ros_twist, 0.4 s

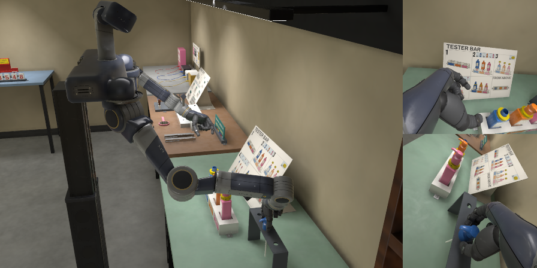R 544 -347 1018, -1 0 -100, 22 98 0, 32, tips 15 23 124, 24 70 125, 7 70 126, -10 40 66, -22 39 59. L 443 267 1128, 13 -73 -67, -99 -17 0, 37, tips 15 -11 124, 15 -83 125, 6 -43 74, -10 -41 66, -22 -39 59. Base. Camera 126 -1352 1797, 17 91 -38, 98 -18 -1

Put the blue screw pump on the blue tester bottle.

right_twist: {linear: {x: 0.000, y: 0.000, z: 0.000}, angular: {x: 0.00, y: 0.00, z: 0.00}}
right_gripper: {position: 0.013}
right_thumb: {thumb_x: 0.002, thumb_y: 0.032, thumb_z: -0.011}
right_index: {index_x: -0.003, index_y: -0.017, index_z: -0.006}
right_middle: {middle_x: -0.002, middle_y: -0.019, middle_z: -0.009}
right_ring: {ring_x: 0.000, ring_y: 0.000, ring_z: 0.000}
right_little: {little_x: 0.000, little_y: 0.000, little_z: 0.000}
left_twist: {linear: {x: 0.000, y: 0.000, z: 0.000}, angular: {x: 0.00, y: 0.00, z: 0.00}}
left_gripper: {position: 0.038}
left_thumb: {thumb_x: 0.000, thumb_y: 0.000, thumb_z: 0.000}
left_index: {index_x: 0.000, index_y: 0.000, index_z: 0.000}
left_middle: {middle_x: 0.000, middle_y: 0.000, middle_z: 0.000}
left_ring: {ring_x: 0.000, ring_y: 0.000, ring_z: 0.000}
left_little: {little_x: 0.000, little_y: 0.000, little_z: 0.000}
cmd_vel: {linear: {x: 0.000, y: 0.000}, angular: {z: 0.000}}
